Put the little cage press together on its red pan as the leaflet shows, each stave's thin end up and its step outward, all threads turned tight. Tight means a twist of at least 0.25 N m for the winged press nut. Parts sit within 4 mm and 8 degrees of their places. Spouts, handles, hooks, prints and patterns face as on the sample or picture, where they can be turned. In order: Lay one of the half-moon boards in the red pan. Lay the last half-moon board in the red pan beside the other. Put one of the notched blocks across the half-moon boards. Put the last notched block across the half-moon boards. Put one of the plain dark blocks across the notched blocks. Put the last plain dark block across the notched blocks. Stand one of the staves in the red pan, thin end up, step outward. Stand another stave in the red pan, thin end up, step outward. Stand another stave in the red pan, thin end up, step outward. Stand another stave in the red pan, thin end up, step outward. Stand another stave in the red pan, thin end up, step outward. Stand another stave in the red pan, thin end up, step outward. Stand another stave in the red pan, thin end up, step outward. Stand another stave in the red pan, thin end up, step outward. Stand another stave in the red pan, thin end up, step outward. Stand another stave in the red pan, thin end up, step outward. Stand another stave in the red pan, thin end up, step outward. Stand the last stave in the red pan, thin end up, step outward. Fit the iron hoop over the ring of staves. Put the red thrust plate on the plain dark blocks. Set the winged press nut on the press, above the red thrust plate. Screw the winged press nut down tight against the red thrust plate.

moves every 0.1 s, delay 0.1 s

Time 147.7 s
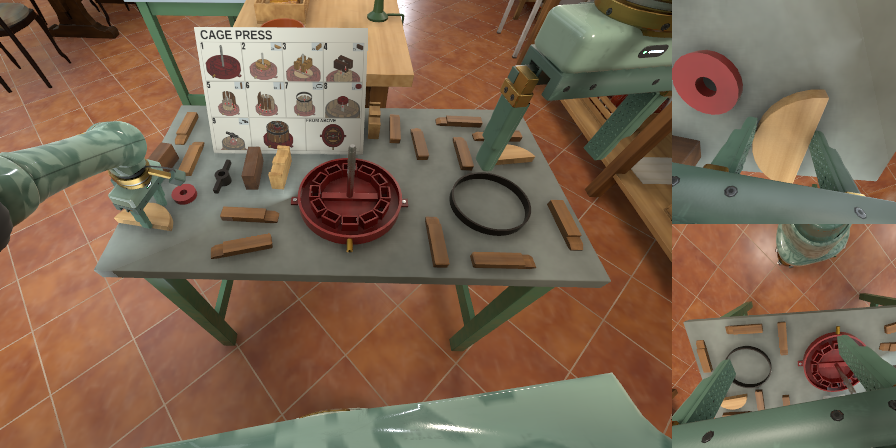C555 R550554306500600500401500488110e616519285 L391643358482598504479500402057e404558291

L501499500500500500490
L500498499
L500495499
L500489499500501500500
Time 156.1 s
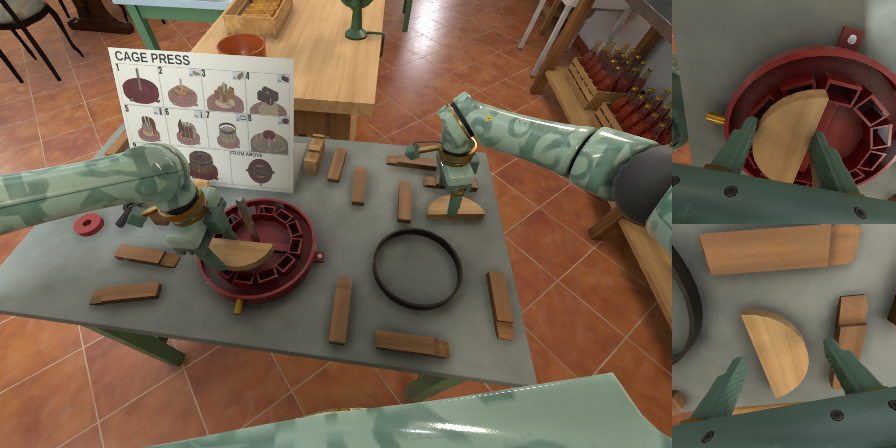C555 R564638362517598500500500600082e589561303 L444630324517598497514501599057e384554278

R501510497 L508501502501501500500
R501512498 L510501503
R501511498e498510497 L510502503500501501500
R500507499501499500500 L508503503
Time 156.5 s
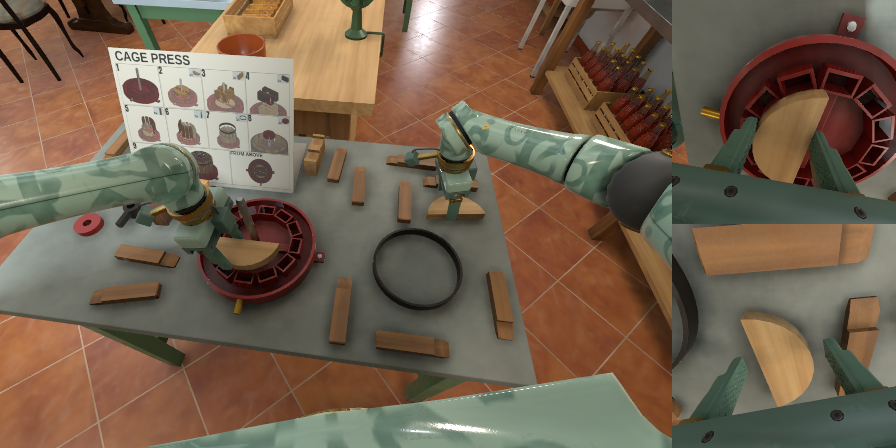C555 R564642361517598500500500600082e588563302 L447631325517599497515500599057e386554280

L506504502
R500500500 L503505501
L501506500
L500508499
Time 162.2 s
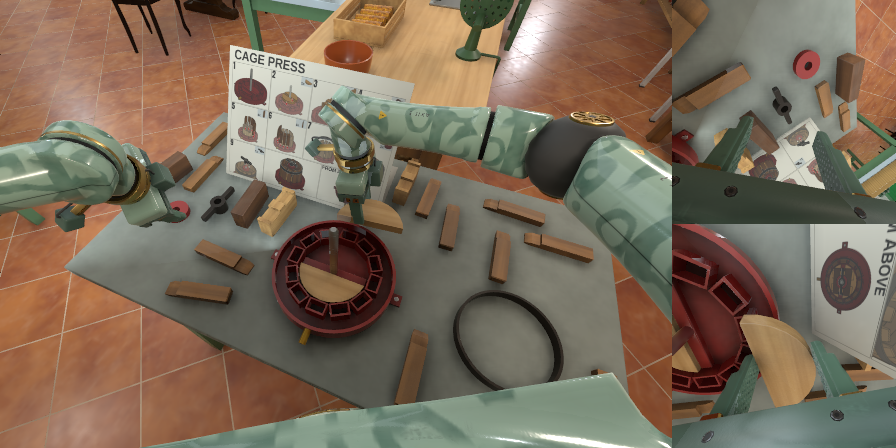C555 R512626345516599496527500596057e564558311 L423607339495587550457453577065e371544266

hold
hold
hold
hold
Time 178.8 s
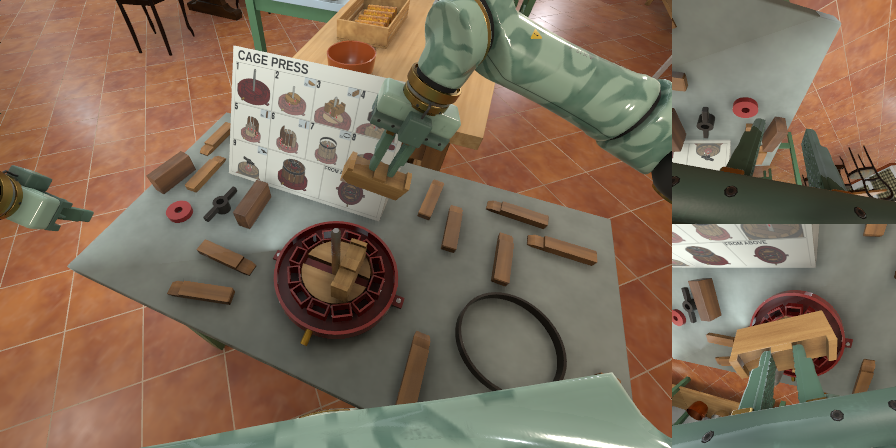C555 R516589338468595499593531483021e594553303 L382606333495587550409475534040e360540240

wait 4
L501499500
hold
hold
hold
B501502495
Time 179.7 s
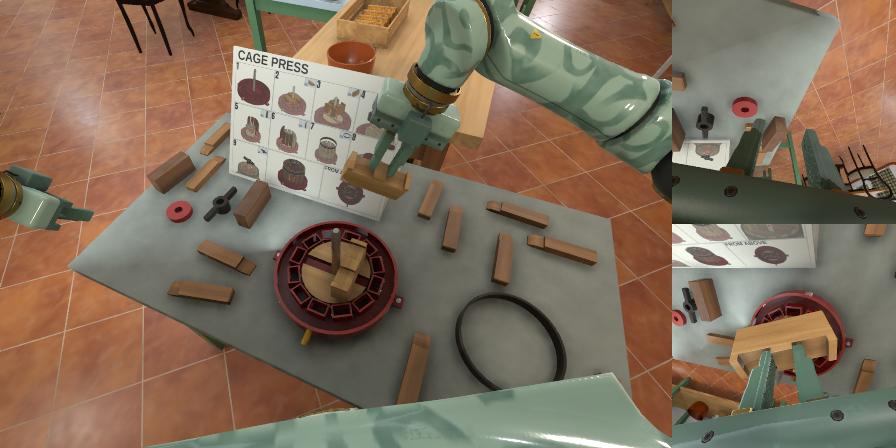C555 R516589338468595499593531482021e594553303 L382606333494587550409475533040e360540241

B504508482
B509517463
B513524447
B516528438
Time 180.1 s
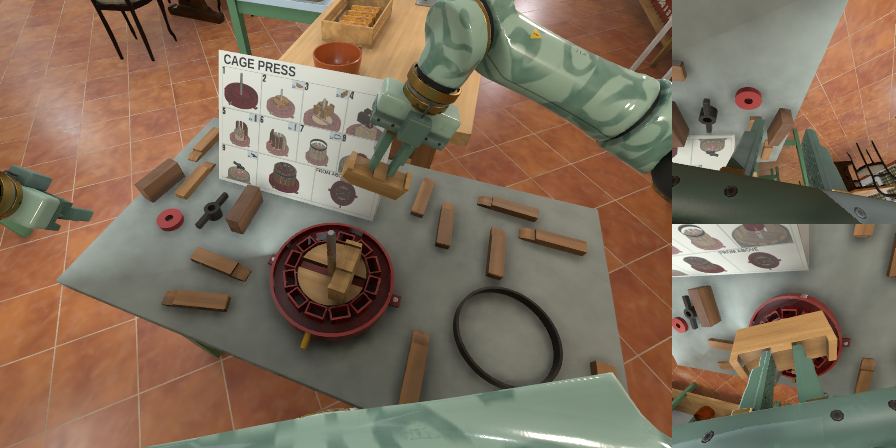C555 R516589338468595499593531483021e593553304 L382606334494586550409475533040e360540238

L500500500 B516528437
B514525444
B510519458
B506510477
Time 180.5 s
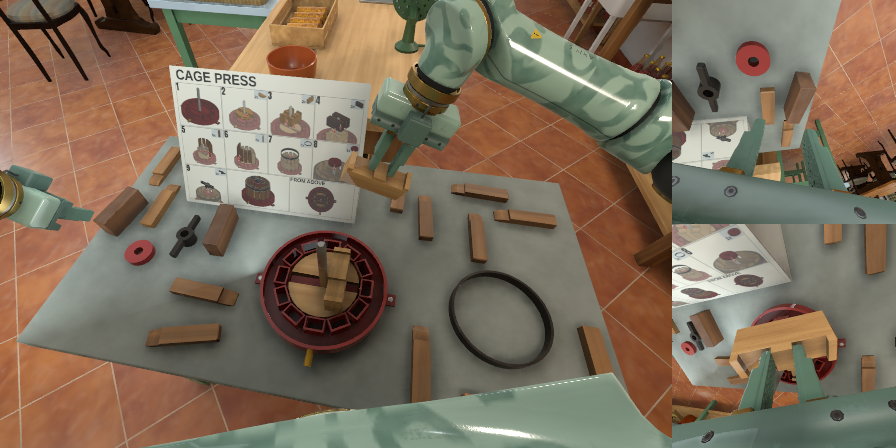C555 R516589338468595499593531482021e594553302 L383606333494587550409475534040e360540240

hold
hold
hold
hold
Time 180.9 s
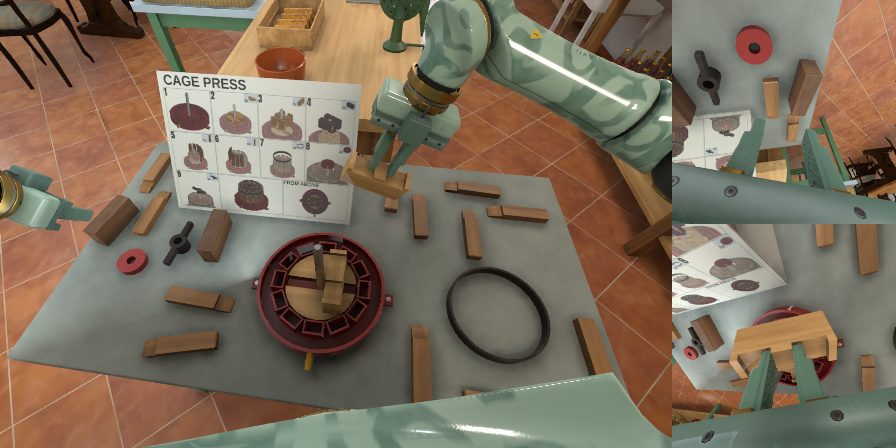C555 R516589338468595499593531483021e594553303 L382606333494587550409475533040e359540241

hold
hold
hold
R495500496501495499500 L498503502498500499516
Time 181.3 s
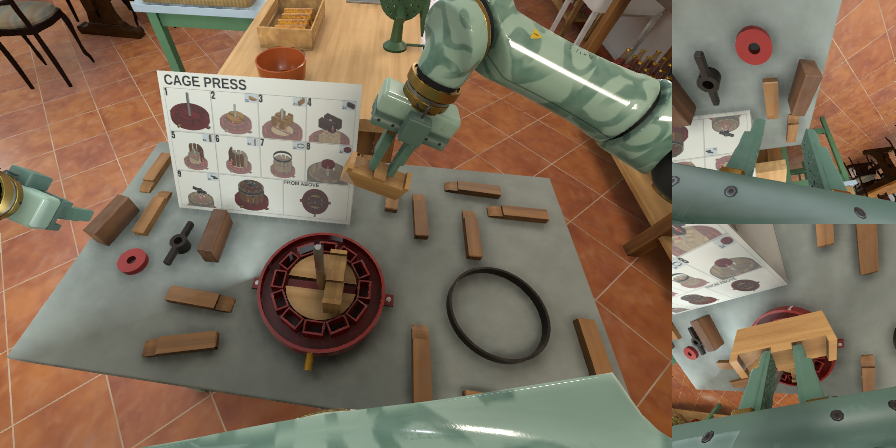C555 R516589338468595499593531482021e594553303 L382606333494587550409475533040e360540240

R488502493503489498500 L494508506495499497500
R479506488505480495500 L487518512491498495500
R472508485506472494500 L481527518488498494500
R467510482506467492500 L477535522486498493500
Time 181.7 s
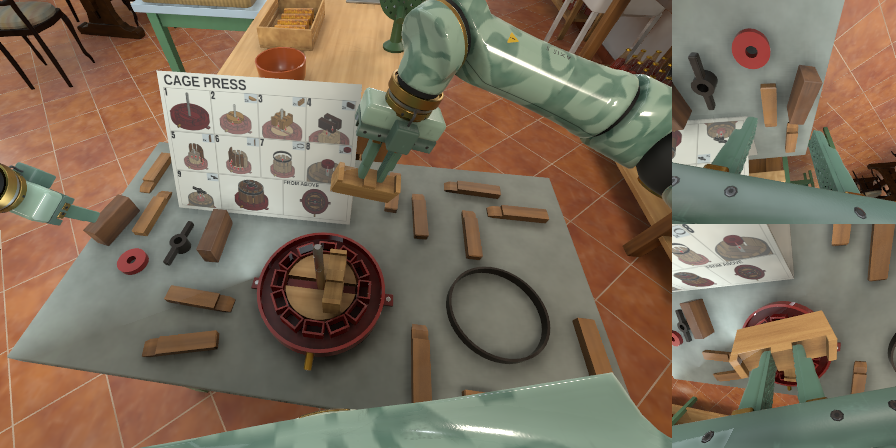C555 R510591334473596497596527503021e590552305 L379611337498591542408482534056e361541245

R465512481506465491500 L476538523485497493500
R465515480505464490500 L480535520488498494500
R466516481504464489500 L486530514491498496500
R468517481502464489500 L492521507494499498500
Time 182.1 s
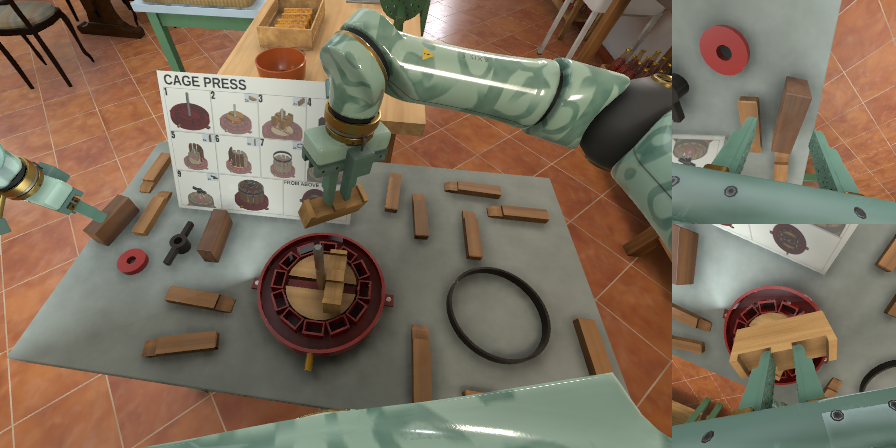C555 R496597327489599494584512552021e574548312 L370626346506597523406498533056e369548262

R469518481500465488500 L496512503
R470521481498465487500 L498505501
R473521482497467487500
R477524482496469486500 L500500499
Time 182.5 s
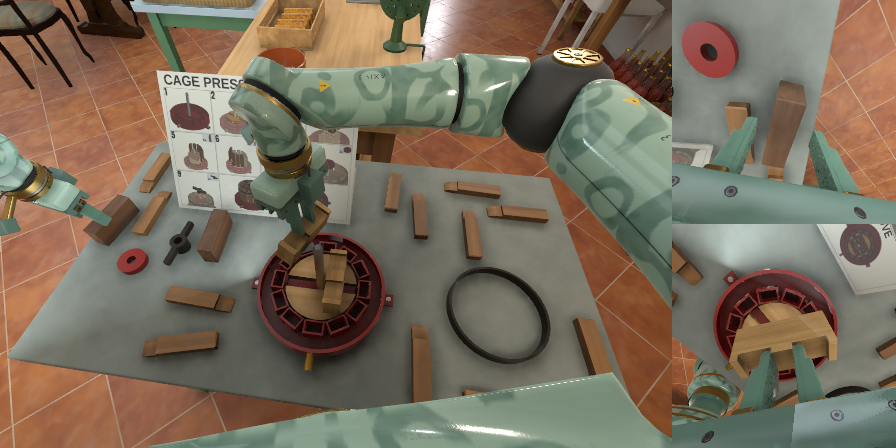C555 R483605320511599493549501587021e551543315 L369631347507598520405500533056e375552269

R482527482496473487500
R490528484497481489500
R499526487498489492500
R505519491499495495500e491513495
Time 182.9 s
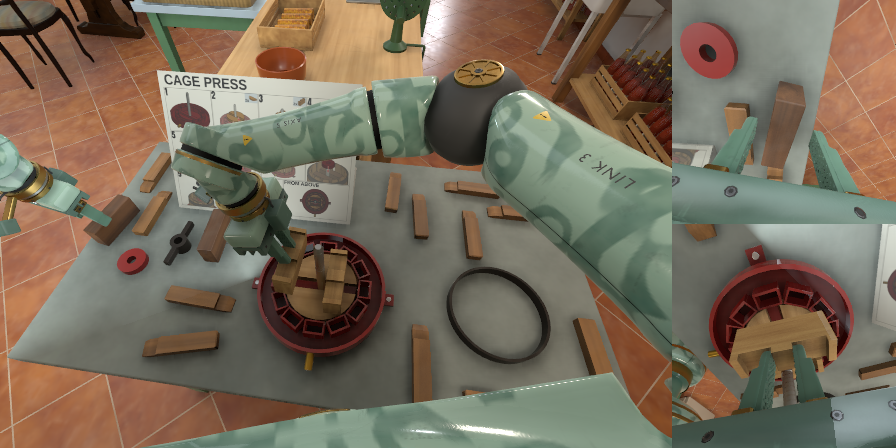C555 R477616313531595494518500598021e531543310 L369631347507598520405500533056e375552269

R506511495
R504505498
hold
hold
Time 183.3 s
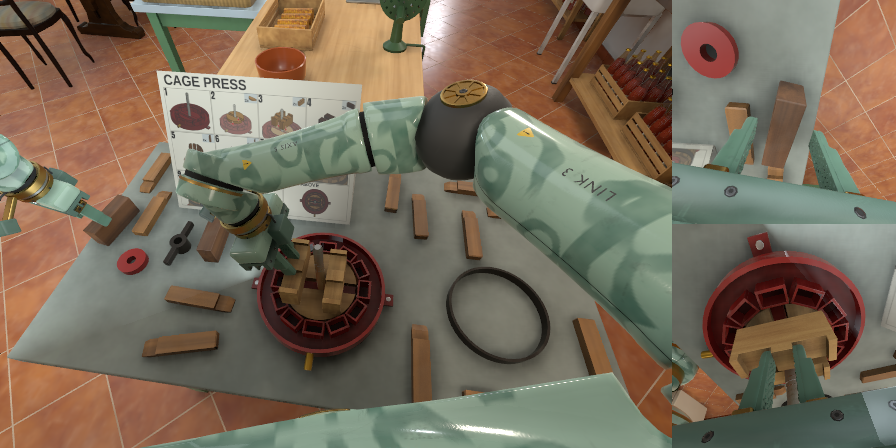C555 R478621311533594495515500599021e529547309 L369631347506598520405500533056e375552269

R500499499500500499500
hold
hold
hold
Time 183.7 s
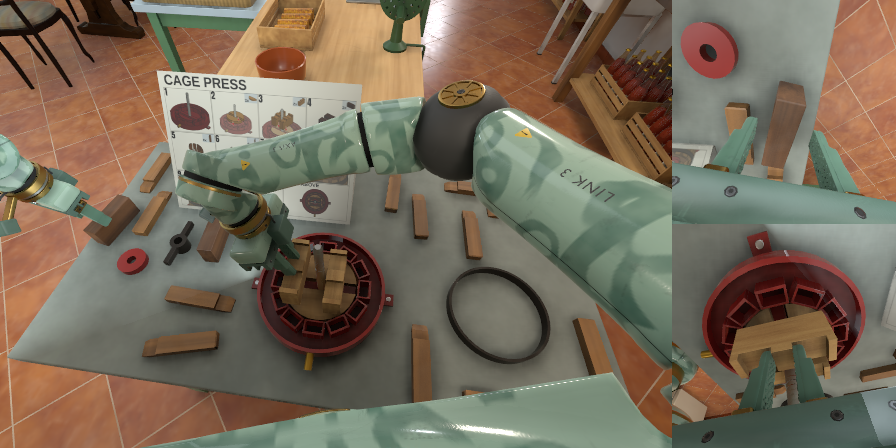C555 R478621311534594495515500599021e528547309 L369631347506598520405500533056e375552269

hold
R502500499 L500504500
R505501499 L500510501499500500500
R508503499 L501516501
R510504499500499500500 L501519501
R508505498 L500516500
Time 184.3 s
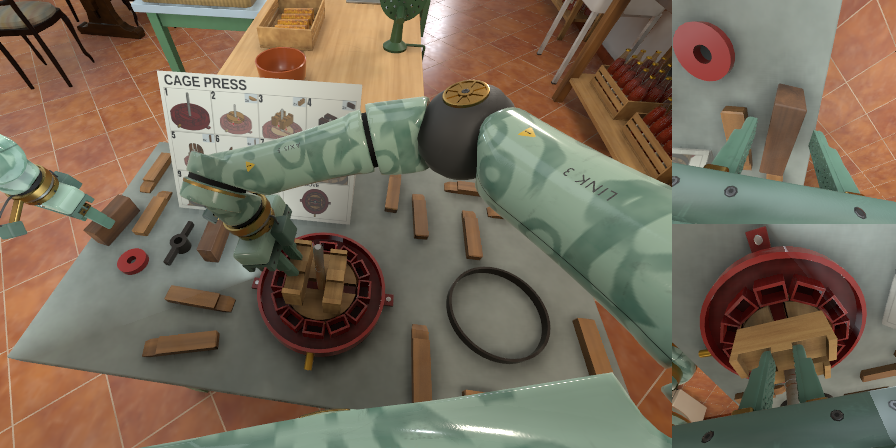C555 R481622311534594495515500599021e531548310 L369636348507598519405500533056e378556271

R506505498 L500510500
R503506499 L500504500
R501506499 L500501500
R500506499
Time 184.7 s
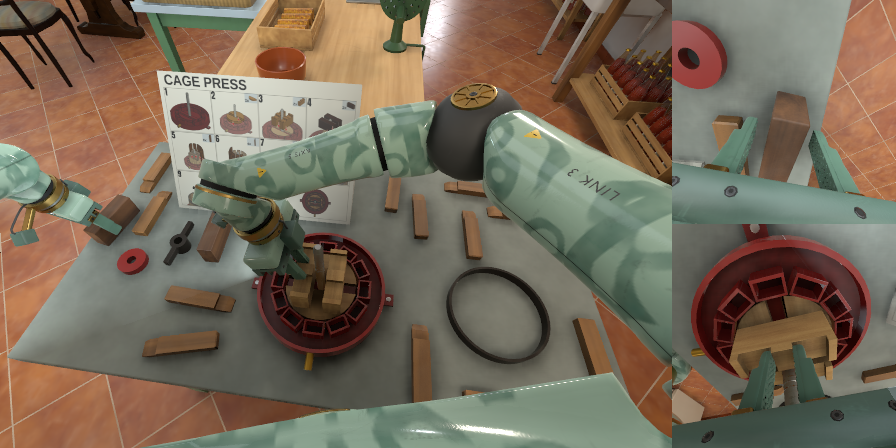C555 R483624310534594495514500599021e532549310 L369640348507598519405500533056e379558272

R500504500
hold
hold
hold
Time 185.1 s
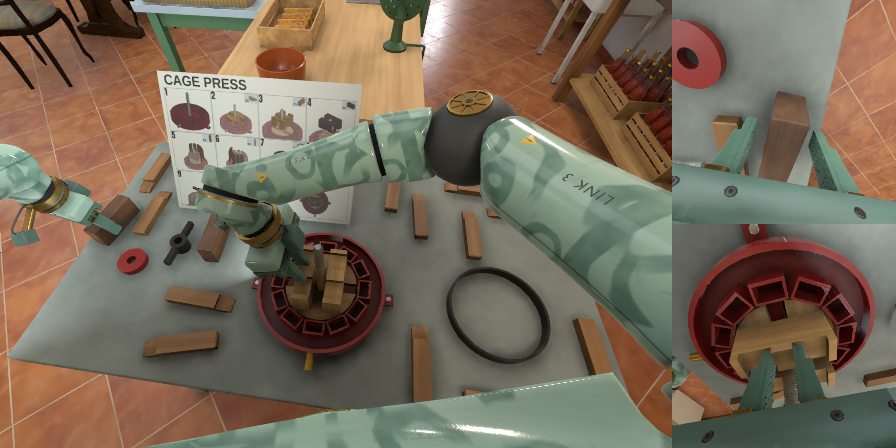C555 R482626311534594495514500599021e532550310 L369640348506598519405500533056e379558272

R500500499500500500515 L500499499500500500460
L500499499500500500460
L500499500500500500460
L500499500500500500469
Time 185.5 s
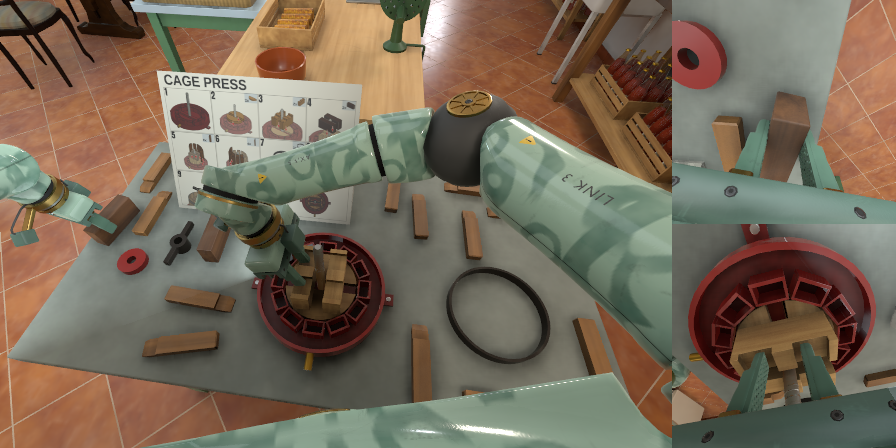C555 R482626310534594495514500599036e532550310 L369640348507598519405500533031e379558272

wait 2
R501499500
L501498500
R500495500 L501494499
R499490499 L502488499500501500500
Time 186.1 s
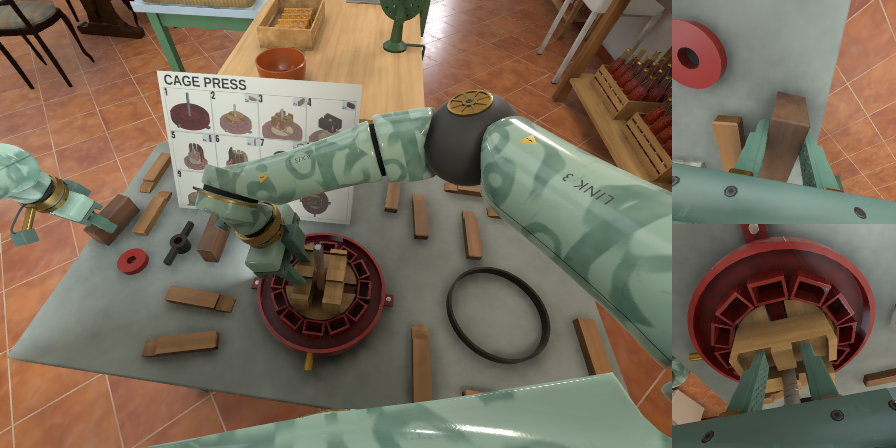C555 R482626310534594495514500599036e532550310 L369640348507598519406500533031e379557272

R498483499 L506481498500504500500
R498477499 L515474497500509501500
R499470501501502501500 L529471494499515501500e487480491
R500464503502505501500 L543472491498520501500e490480493
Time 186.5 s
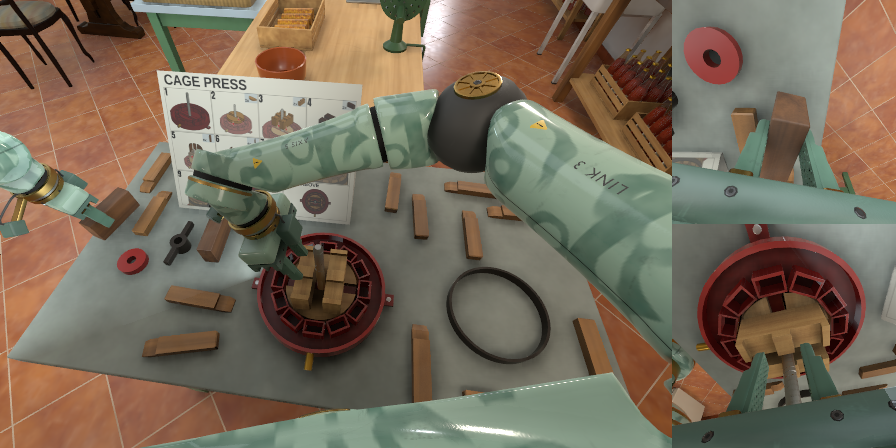C555 R482617311534594495515500599036e533544311 L375630347507598518410499544031e375551269

R506458507503511502500 L554474489498522501500e493484495
R515454513505518503500 L560477488498522501500e497488498
R528460522506525504500 L564480487498522500500e501491504
R540472529507529505500 L565483487499521500500e504492508
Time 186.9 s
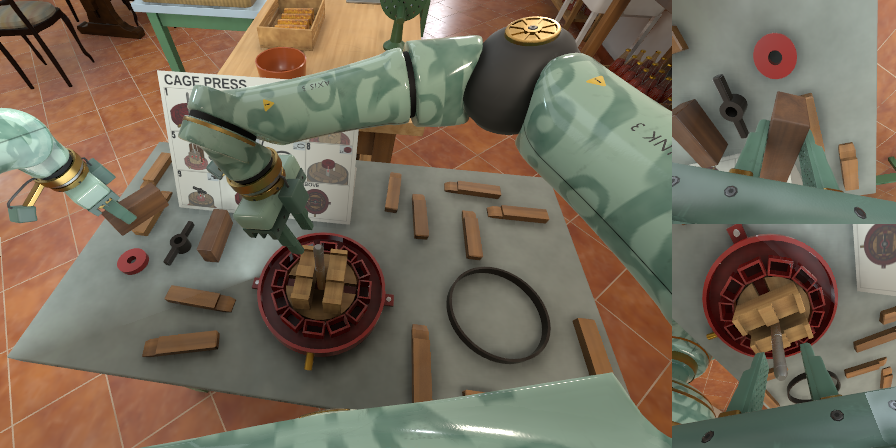C555 R487600316529596494538494592036e543534314 L398621342510599512428499569031e373546268

R549488534507531506500 L565485487499521500500
R553501535507531506500 L565486487499521499500
R554513534506531505500e558518496 L566487487499520499500
R553520534505530504500e552523492 L567489486499520499500
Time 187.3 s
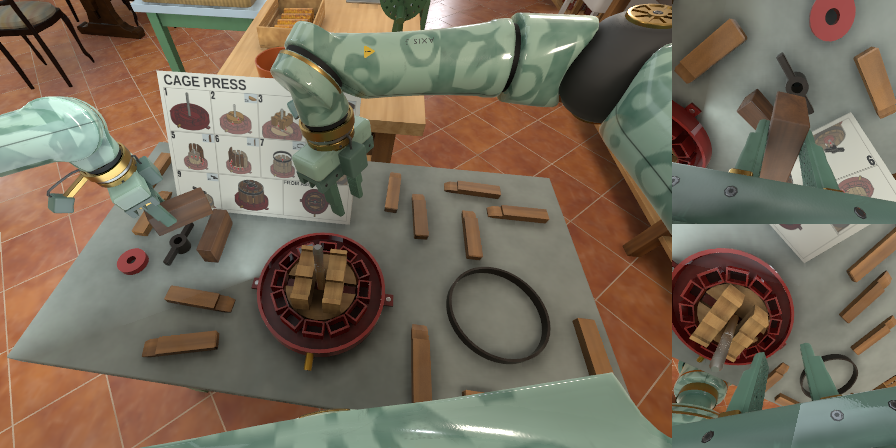C555 R506598328519598494571491570036e562535315 L421616337513599509448500585031e375544271

R551526532503528504500 L565491486499520499500
R549531531503527504500 L564491486500519498500
R548535530503526504500 L565493485500519498500
R546539528502525504500 L565494485500520498500
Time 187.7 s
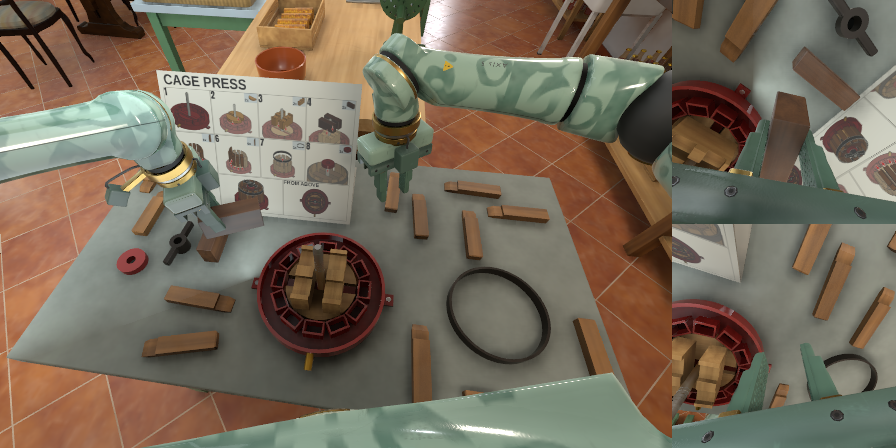C555 R527609341510599492593494536036e582544310 L448612330516599504473501596031e383543280

R542542526501525504500 L563497485500520498500
R537545523501524503500 L560500485501520498500
R529544518501520502500 L552504485501518498500e532505518
R521540513501515502500 L543506486501515498500
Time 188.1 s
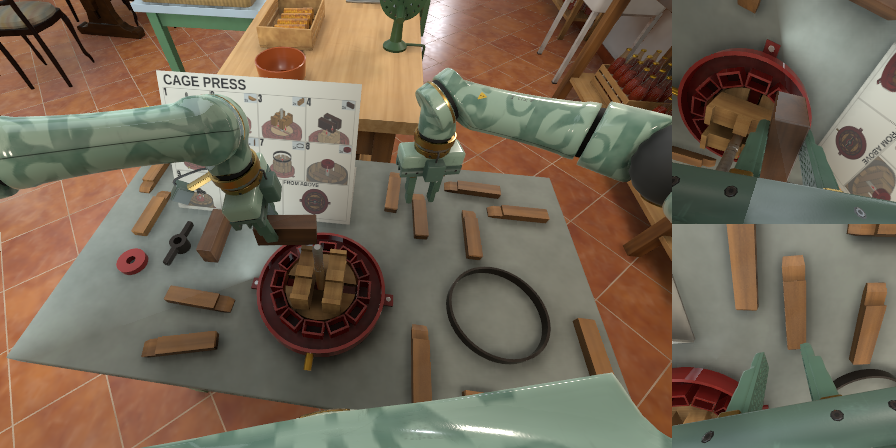C555 R545629352501600491600498498036e590557303 L476612323519598499505500600031e401545292

R511530508501509502500 L529507490500510498500
R505520504 L518506493
R501511501501501500500 L509503496500502499500
L503501498
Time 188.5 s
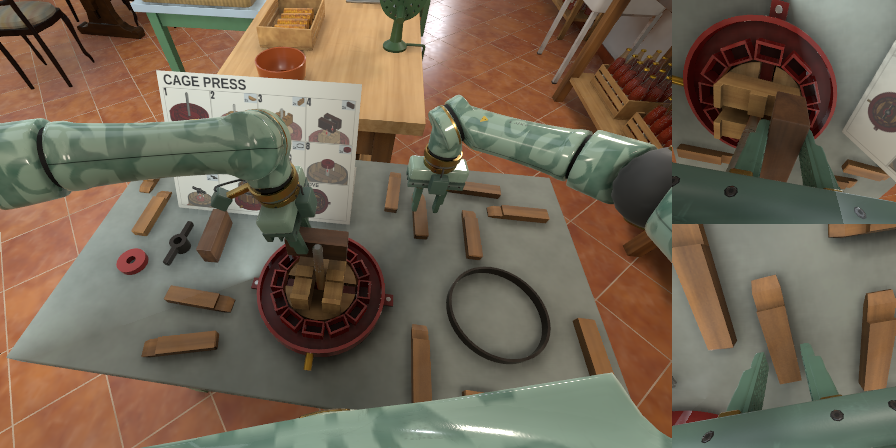C555 R549638354499600491599500489036e589562302 L484615320520598497514500599031e407548295

R499500499500500500500
hold
hold
hold
hold
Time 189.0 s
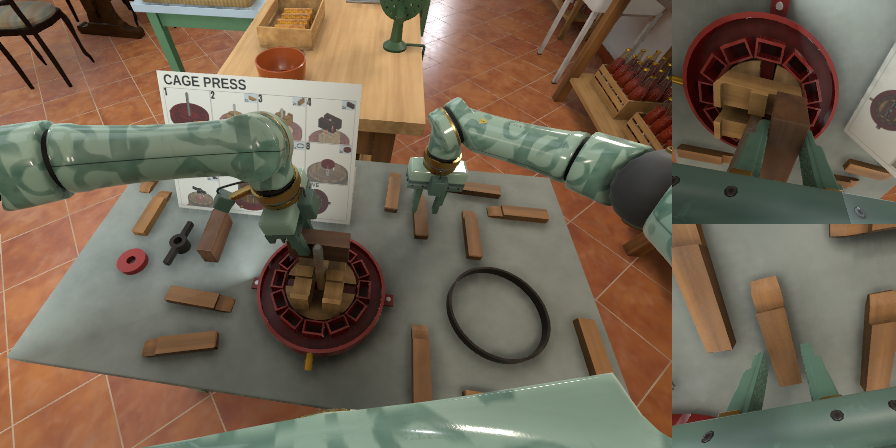C555 R549639354499600492599500489036e589563302 L485615320520598497515500599031e407548295

R498500499 L499499499
hold
L499499500
R500499500
hold
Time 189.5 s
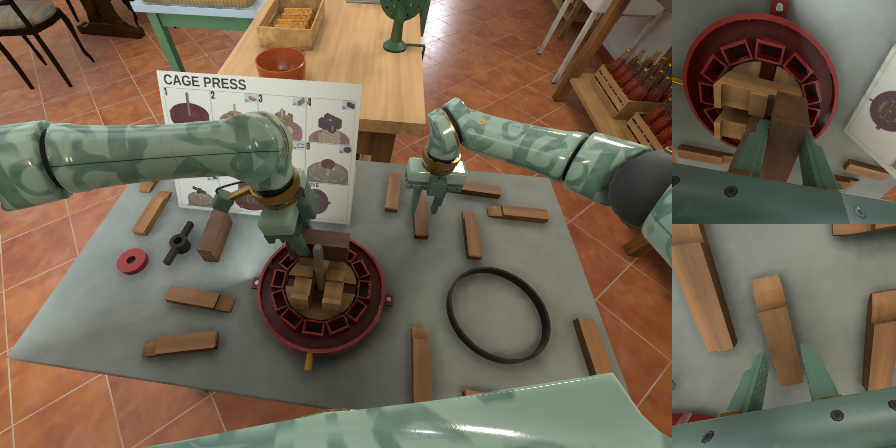C555 R548639354499600492599500489036e588563302 L484615320520598497515500599031e407548295

L500499499
L501500498497500500500
L502501497494500500500
L504502496491500501500
L504503495490501501500
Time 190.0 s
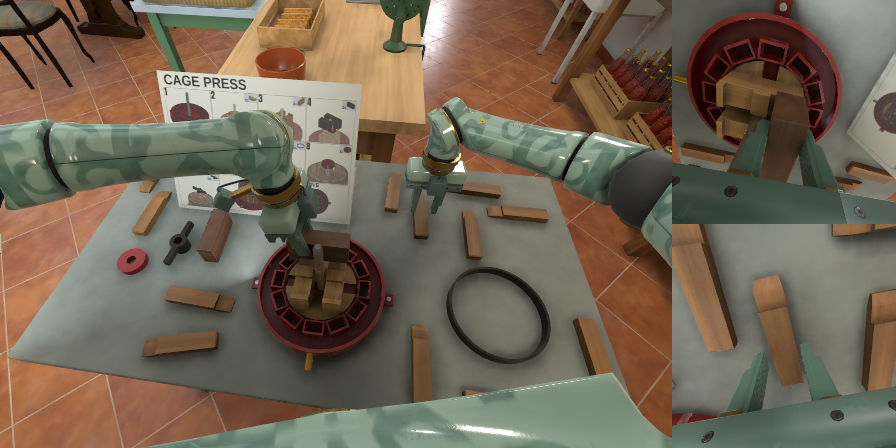C555 R548639355499600492599500489036e588563302 L485616319520598493514504599031e408548295

L503504496492500500500
L502505498
R500499499 L501504500500500500500
L500502501
